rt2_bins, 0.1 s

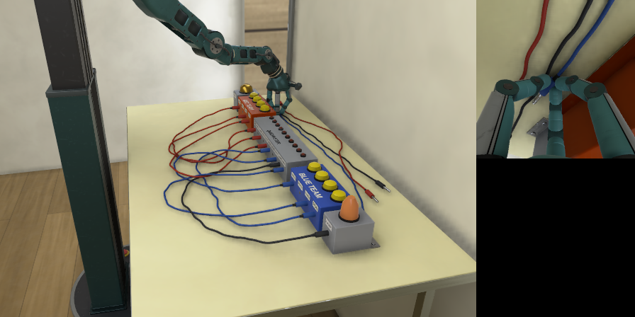R 590 270 799, 1 0 -100, -98 -18 -1, 6, tips 0 -17 152, 7 4 152, -8 5 152. Base. Camera 123 -1321 1417, 17 88 -45, 98 -19 -1

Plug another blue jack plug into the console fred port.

0 128 125 136 128 128 127 255 128 128 128 128 128 128 128 128 128 128 128 128
